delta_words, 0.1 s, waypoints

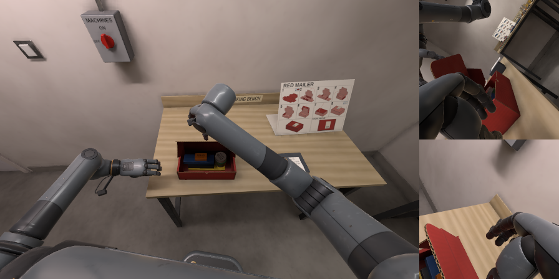R -39 453 437, 1 100 0, -50 0 87, 84, tips 17 -4 123, 28 97 125, 6 97 125, -17 97 121. L -244 628 336, 45 83 32, -89 46 3, 28, tips 16 -24 123, 26 -69 124, 6 -69 124, -15 -69 121. Base. Head 8 50. Camera 723, 0 77 64, 100 0 0

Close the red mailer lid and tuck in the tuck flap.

R left 1 tipaway 0 close 1t500499500i500500500m500500500r500500500 L left 10 down 13 away 2 tipnear 9 ccw 1 tipright 1 open 1t500500500i500501500m500500500r500501500 B500500500 E499500
